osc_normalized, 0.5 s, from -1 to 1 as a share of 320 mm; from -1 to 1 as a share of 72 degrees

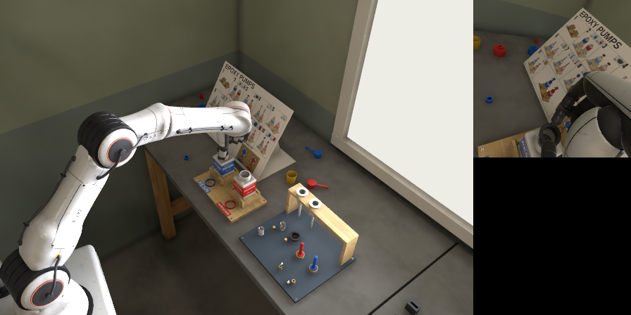R 691 337 963, -15 11 -98, 59 81 0, 16, tips 24 40 155, 25 91 156, 9 64 90, -15 60 80, -31 59 73. Base. Camera 241 -658 1942, 33 65 -68, 89 -46 -1

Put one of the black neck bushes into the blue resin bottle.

[0.007, -0.008, -0.011, -0.034, 0.027, 0.000, 0.99, 0.000, 0.000, 0.000, 0.000, 0.000, 0.000, 0.000, 0.000, 0.000, 0.000, 0.000, 0.000, 0.000, 0.000, 0.000, 0.000, 0.000, 0.000]
